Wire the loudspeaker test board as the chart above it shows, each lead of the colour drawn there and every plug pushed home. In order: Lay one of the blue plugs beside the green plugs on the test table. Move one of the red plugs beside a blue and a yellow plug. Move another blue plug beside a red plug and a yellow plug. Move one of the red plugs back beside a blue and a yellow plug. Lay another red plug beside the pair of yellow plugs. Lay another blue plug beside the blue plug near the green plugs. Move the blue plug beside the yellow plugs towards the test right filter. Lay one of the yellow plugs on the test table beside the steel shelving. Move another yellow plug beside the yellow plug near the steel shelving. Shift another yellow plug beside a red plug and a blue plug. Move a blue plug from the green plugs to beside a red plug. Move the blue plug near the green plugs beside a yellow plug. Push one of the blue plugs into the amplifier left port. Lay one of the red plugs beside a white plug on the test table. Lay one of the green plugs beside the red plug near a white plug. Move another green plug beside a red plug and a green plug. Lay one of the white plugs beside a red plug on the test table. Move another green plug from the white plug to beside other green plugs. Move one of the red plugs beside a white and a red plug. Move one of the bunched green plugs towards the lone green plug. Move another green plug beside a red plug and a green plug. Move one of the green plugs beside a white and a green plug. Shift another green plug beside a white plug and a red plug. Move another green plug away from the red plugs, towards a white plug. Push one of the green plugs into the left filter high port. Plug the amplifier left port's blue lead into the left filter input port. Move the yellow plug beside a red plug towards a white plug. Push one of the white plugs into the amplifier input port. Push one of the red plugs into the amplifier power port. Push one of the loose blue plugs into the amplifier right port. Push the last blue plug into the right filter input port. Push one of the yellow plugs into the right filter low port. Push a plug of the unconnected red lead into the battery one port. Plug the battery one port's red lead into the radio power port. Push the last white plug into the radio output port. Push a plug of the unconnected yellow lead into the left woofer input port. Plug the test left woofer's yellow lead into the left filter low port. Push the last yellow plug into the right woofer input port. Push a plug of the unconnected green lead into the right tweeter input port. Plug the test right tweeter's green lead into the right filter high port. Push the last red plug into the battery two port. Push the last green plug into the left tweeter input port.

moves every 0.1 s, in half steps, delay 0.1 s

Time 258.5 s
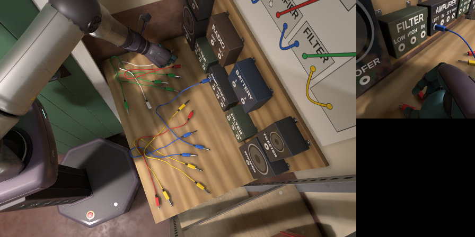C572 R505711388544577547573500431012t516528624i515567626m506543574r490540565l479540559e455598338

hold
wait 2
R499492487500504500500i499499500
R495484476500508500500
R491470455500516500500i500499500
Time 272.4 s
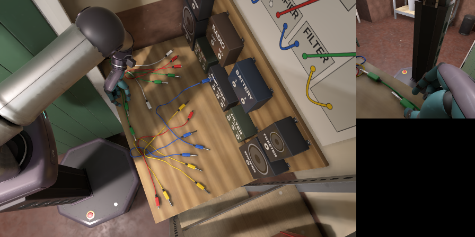C572 R457717335531585457419500442015t515526624i515567626m507544575r490540566l479539559e467602327

R504528491
R501520494
R498514498
hold
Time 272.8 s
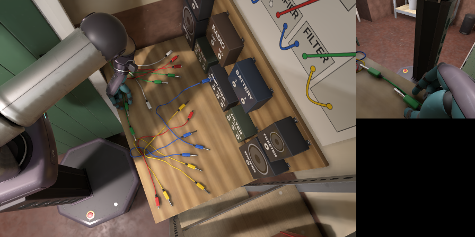C572 R458722334531585457419500442015t515526624i515567626m507544575r490540566l479539559e468606327

hold
Rt499500500i499501500
Rt499505500i499495500
hold
Ri500494500
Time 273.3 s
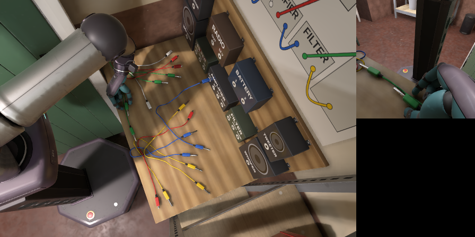C572 R457722334531584457419500442012t515528624i515566626m507544575r490540566l479539559e468607328

Rt500504500i501493499
Rt500504500i501493499
R500502498t500504500i501493500
Rt499502500
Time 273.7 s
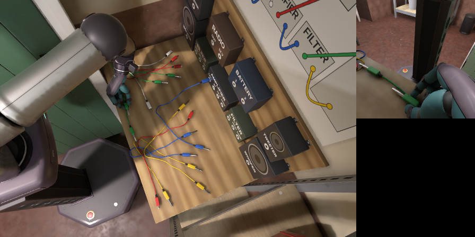C572 R457722334531585457419501442005t516532624i516560625m507544575r490540566l479539559e468607328

Rt500508498i501492498m500500499
Rt501518495i503484494m500500497r500500497l500500497
Rt502524491i504477490
R499500496m500500497r500500497
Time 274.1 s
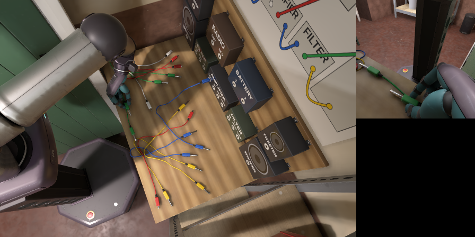C572 R458722334532585457419501442002t516534625i517557626m507544573r490540564l479540558e468607328

R499496496m500500497r500500497l501501498
R496486497m500500497l501501498
R496476499m500500497r500500497l501501498e496480501
R496468499t501516495i503484494m500500497r500500497l500500498e496474499
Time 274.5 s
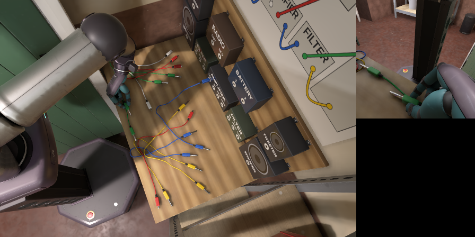C572 R457722334531585457419501442001t515535624i516557626m507544569r490540561l479540555e468607327

R498466502t501510497i502490496m500500497l500500498e494472501
R498474502m500500497r500501497l500500498
R498482500m500500497l500501498
Rm500500497
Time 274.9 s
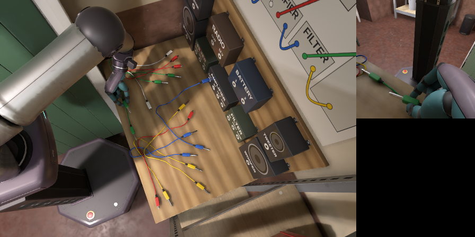C572 R457717335532585457419501442001t514535624i516558626m507544566r490540558l479541552e467602327

hold
Rm500501498r500502499
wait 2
R505488497500494500500
R513476497500486500500
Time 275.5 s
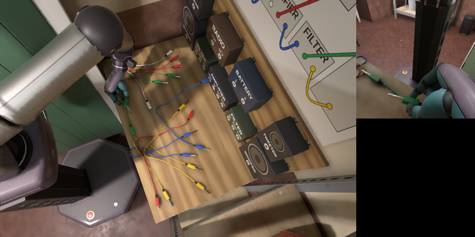C572 R457716335531585457419501442002t514535624i516558626m507545562r490542556l478541551e467601327

R527458495500474500500
R537444497500464500500
R543440501500456500500
R546442505500450500500
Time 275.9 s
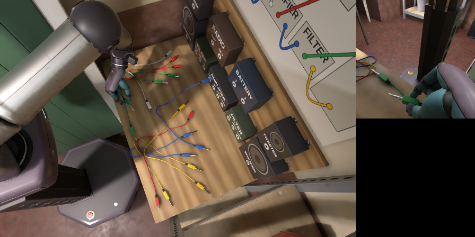C572 R461712334536585461425500433002t514535624i516558626m507545562r490542556l478541551e466597327

R545450509500448500500
R544456513500446500500
R541462517500446500500
R541466519500446500500
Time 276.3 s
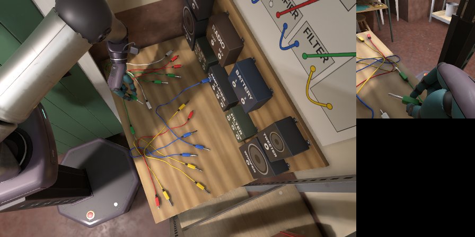C572 R468703336545585472446500416002t514535624i516558625m507545562r490542556l478541551e463589327

R541470521500446500500
R540472523500446500500
R539474527500446498500
R539476527498446498500
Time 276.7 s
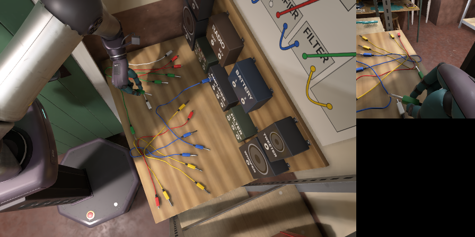C572 R475699341551585486473500404002t514535624i516558625m507545562r490542556l478541551e460584327

R539480528500448498500
R539484530500448500500
R536486532500448500500
R536488532500446500500
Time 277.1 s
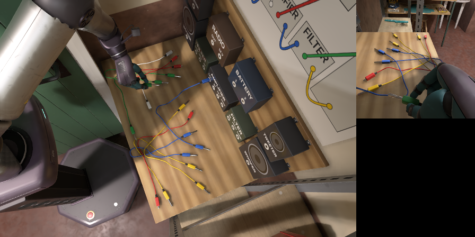C572 R481696346553585501501500400002t514535624i516558625m507545562r490542556l478541551e458580327

R536490534500446500500
R535492536500446498500
R536494542500446498500
R535498548500446500500
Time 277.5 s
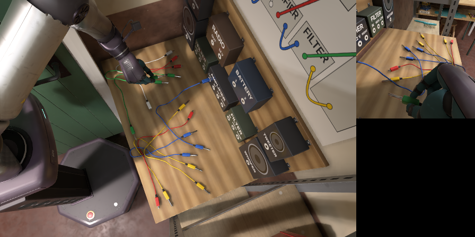C572 R487694352550585515529500404002t515535624i516558625m507545562r490542556l478541551e456577326

R535500558500446500500t502513496i502487496r499501500
R535504567500446500500t501511497i501489497
R533512578502448500500t502513496i502487495
R525524589502452500500t502515495i503485494
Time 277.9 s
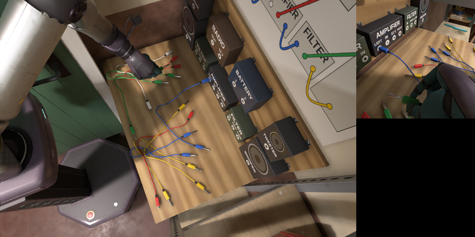C572 R493694361544585529555500417002t514535624i516558626m507545562r490543556l478541551e456576325

R513544597502460500500t502517494i503483493
R499566596500470498500t503519493i503481492
R483590574500480498500t503521492i503480491
R468606546t503522492i503479491
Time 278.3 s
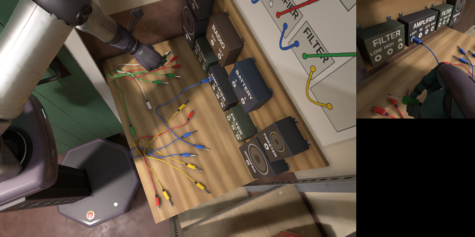C572 R495700376536585539573500432001t514535624i517557625m507545562r490543556l478541551e456582329

R462606515
R465596493t506521492
R477570485
R486546487t506514496i501486495
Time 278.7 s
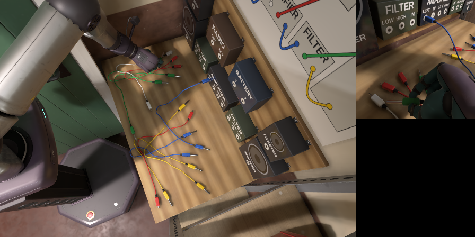C572 R491716382534585540576500435000t511536624i518557626m507545562r490543556l478541551e455596337

Rt501505499i500495499
R497510495t499499500i500501500
Rt498497500i500503500
Rt499495499i501504499
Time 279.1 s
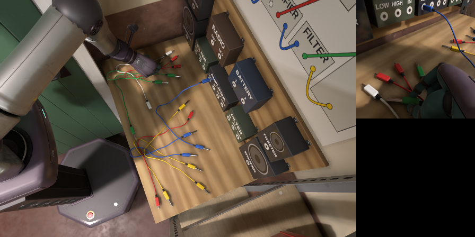C572 R489722381535585540576500435002t513535624i517558626m507545562r490543556l478541551e455601338

Rt500491500i499508499m500499505r500498503l500499502
Rt501490500i498508499m500498507r500499503l501498506
Rt502490501i497508500m499499508r500498506
R498498498i497506500m499500506r500500504l500499502
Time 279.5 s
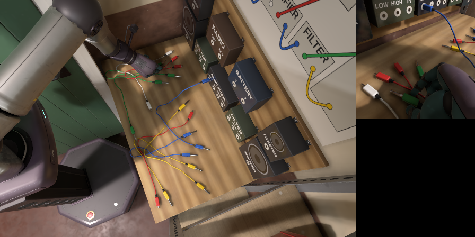C572 R489722381534585540576500435010t514529623i517565625m507544566r490542558l478540554e455601338

R498492498t501496501i497504500m500500502r500500502l500500502
R497480495t500500501m500500502r500500502l500500502
R495458493t500504500m500500502r500500502
R492438490i500499501r500500502
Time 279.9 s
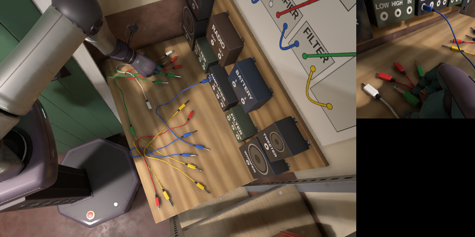C572 R489722381534585540576500435019t515522625i514569625m506543571r490541563l478539558e455601338

R490432488i500497501m500500502r500500502l501500501
R491440486i501496500
R494460489r500499501
R495478493r500499501
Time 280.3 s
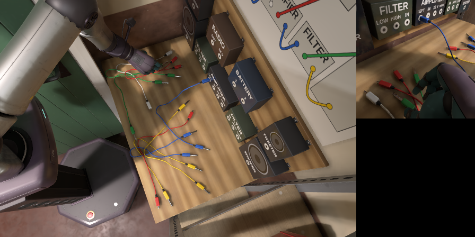C572 R488713379534585540576500435014t515526624i515568626m506543574r490541565l479539559e454592336

hold
hold
hold
hold
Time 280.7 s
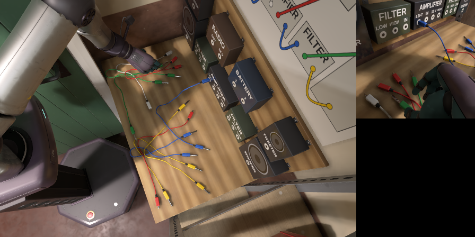C572 R487710379534585540576500435013t515527624i515567625m506543574r490540566l479539559e454590335

R502496488502496500500t500502500i500498500
R505492476502490498500t501508498i501493498m500500498r500500498l500500499
R513486458503482496500t500503500i500498500m500501500r500500499l500499500
R516482440503472495500t500507498i500494498m500500498r500500498l500500499
R523478429504464493500t499499501i499502501m500500501r500500501l500500501
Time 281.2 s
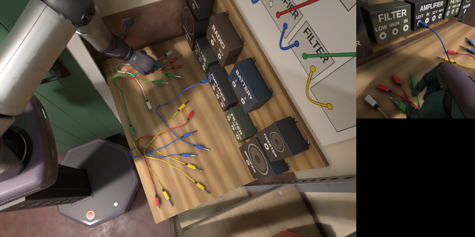C572 R488709376533584542579500438006t516532623i516562624m506543573r490540565l479539559e455588334

R522478423504456493500t499496501i499503501
R522478425504452493500
R520482431502450492500
R518484440502450492500
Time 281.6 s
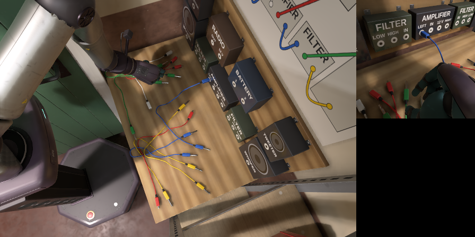C572 R492706366527582550590497457010t515529624i515565625m506543574r490540566l478539560e458582327

R517486446500450492500
R516488452499450494500
R516490454497448493500
R515492458497448493500
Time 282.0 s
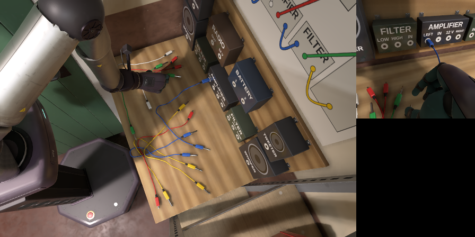C572 R495704358516581556598493482011t515528624i515565625m506543574r490540566l478539560e464579319

R517492459497448493500
R516492462499448496500
R516494462496448497500
R516494462496448497500e531496431
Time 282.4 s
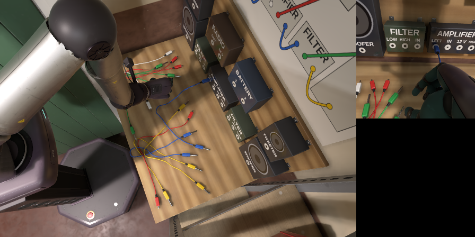C572 R497703352503582557599490509011t515528624i515565625m506543574r490540566l478539560e470578309

R516496462496448497500
R518498463496450497500
R517500465496450499500
R517500469496448499500
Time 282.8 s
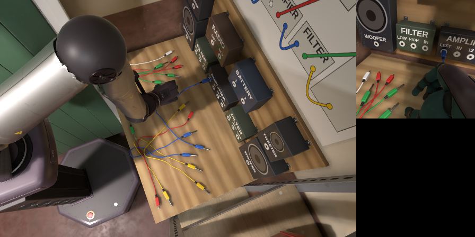C572 R499702347488583554593489536011t515528624i515565625m506543574r490540566l478539560e475577298

R515500475496448499500
R513502486496448501500
R511502498496448501500
R507504514495448505500
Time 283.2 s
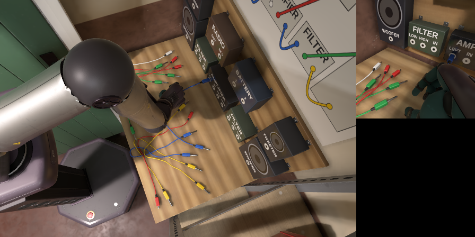C572 R501702343475584548579490560011t515528624i515565625m506543574r490540566l478539560e478578290

R505506527495448505500
R502506539496450507500
R501506545496450509500
R500508547496450511500
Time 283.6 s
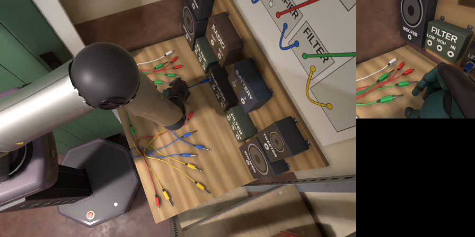C572 R502703346461584537560493580011t515528624i515565625m506543574r490540566l478539560e479581292

R500508547496450511500
R500510549497450514500
R500510549499452514500
R500510547499456514500
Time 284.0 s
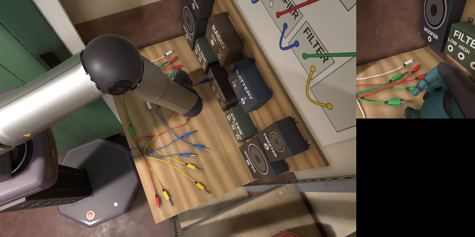C572 R502705353448582523537498593011t515528624i515565625m506543574r490540566l478539560e479589301

R499510543499460514500
R499506533500470510500
R498504522498478508500
hold
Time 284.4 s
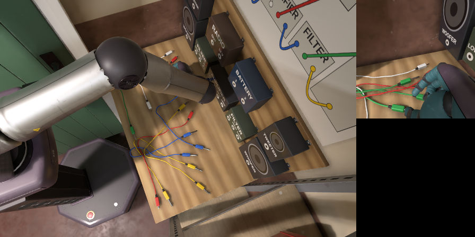C572 R502706360438578509515500599011t515528624i515565625m506543574r490540566l478539560e479600308

R499500504500494502500
hold
hold
hold
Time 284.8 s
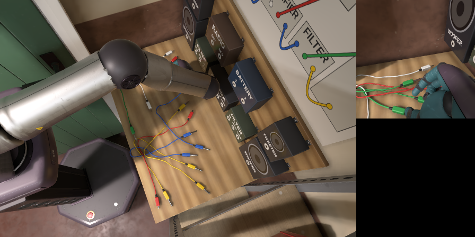C572 R502707361436577505510501600011t515528624i515565625m506543574r490540566l478539560e479604309

hold
R492504498
R484512499502498500500
R469526500502496500500
R459540502
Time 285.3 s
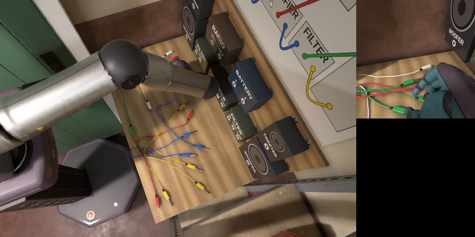C572 R501708361436577506509500600011t515528624i515565625m506543574r490540566l478539560e479604310

R451548502500496500500
R451552502500496500500
R459548502500496500500
R469544500
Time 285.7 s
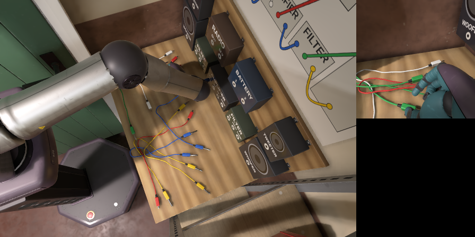C572 R494715362436576504507500600011t515528624i515565625m506543574r490540566l478539560e479607311

R480538498
R488530498
R495522497
R496516497
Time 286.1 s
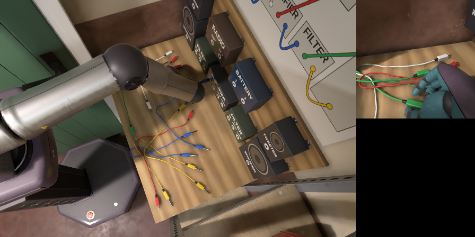C572 R490721362436576504506500600011t515528624i515565625m506543574r490540566l478539560e479611312

hold
hold
R498502498
Rt500506500i501495500
hold
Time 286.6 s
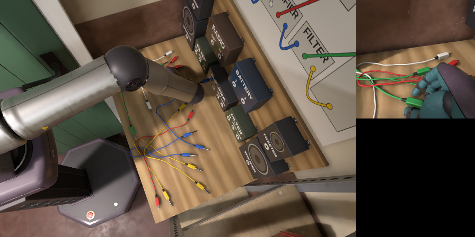C572 R491722362436576504506500600011t516528624i515565625m506543574r490540566l478539560e479613312

Ri500495500
Rt499506500i500495500
Ri500495500
Rt499505500i501494500
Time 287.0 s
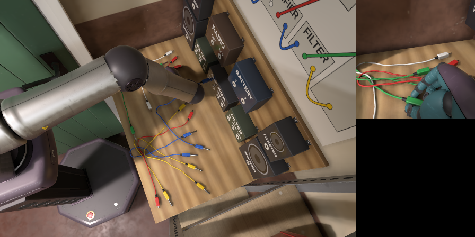C572 R491723362436576504506500600003t516534625i516560626m506543574r490540566l478539560e479613312

Rt499506498i501494498
Rt500514495i502487495m500500498r500500498l501500498
Rt501521491i504480491m500500497r500500497
Rt501522491i504480491m500500497l501500497
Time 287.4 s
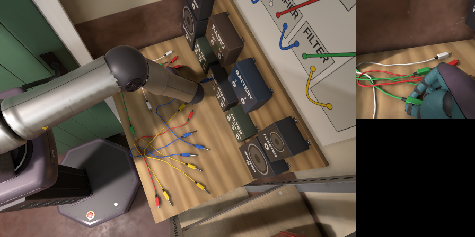C572 R491723362436576504506500600001t517535625i516558626m506544573r490540565l479539559e479613312

Rt501522491i503478491m500500497r500500497l501500497
R498496498m500500497r500500497
R498490498m500500497l500500498
R500480498i504479491m500500497r500500497l500500498e502482492
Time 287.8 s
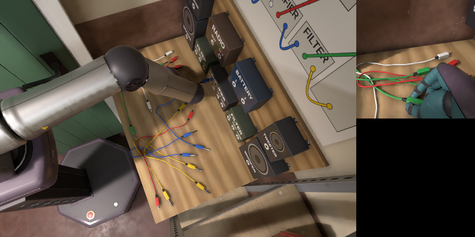C572 R490723362436576504506500600000t516536624i516558626m507544569r490540561l479539555e479613312

R502470498t502515495i503485494m500500497l500500498
R505466497t502510497i502490496m500500497r500501497l500501498
R505468497t501510497m500500497l500501498
Rr500501498
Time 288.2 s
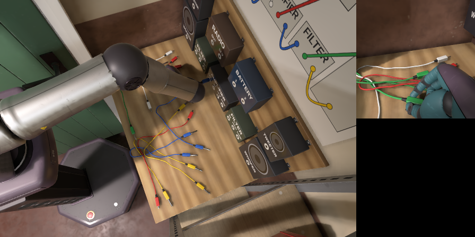C572 R491719362436577504506500600000t516536624i516559626m507544565r490540558l479540553e479610312

R500486498m500501498r500501499l500501499
hold
hold
Rt501510497i501489497r499501499l500501499
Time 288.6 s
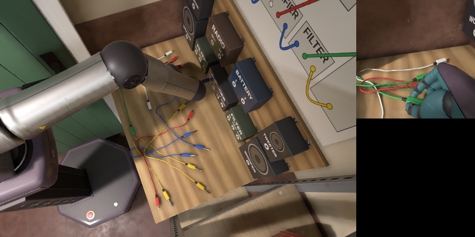C572 R491717362436576504506500600001t516536624i516559625m507545563r490541557l478541552e479607311

hold
hold
R500490492500504500500
R499480485500508500500
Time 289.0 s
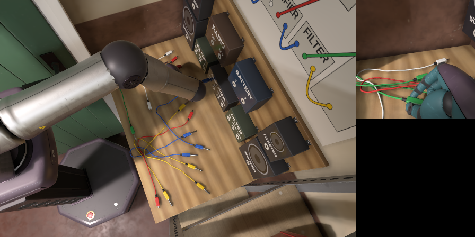C572 R491717362436576504506500600001t516536624i516559626m507545563r490542556l478542551e479607311

R496462471500518500500
R492450460500528500500
R486446450500536500500
R478448447500544500500
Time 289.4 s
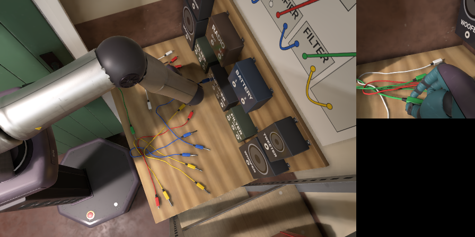C572 R491711358436576510516500599001t516536624i516559626m507545563r490542556l478542551e479601309

R473458445500546500500
R468466446500548500500
R464476446500548500500
R460482449500548500500e502450431
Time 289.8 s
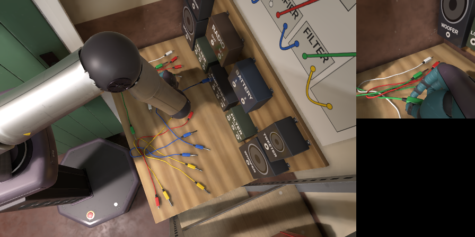C572 R487705351441577526540500592001t516536624i516559626m507545563r490542556l478542551e479587301

R456488446500550500500e502460429
R452492445500550500500
R451496443500550500500
R449502442500548502500
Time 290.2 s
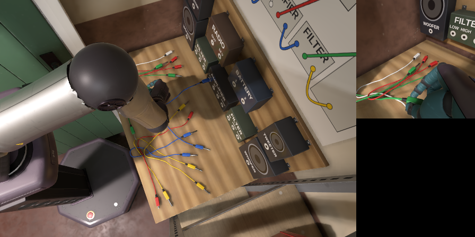C572 R481703343450577541563500578001t516536624i516559626m507545563r490542556l478542551e479580290

R449508442500548502500
R449514440500548500500
R453520433498546500500
R458526428498544500500
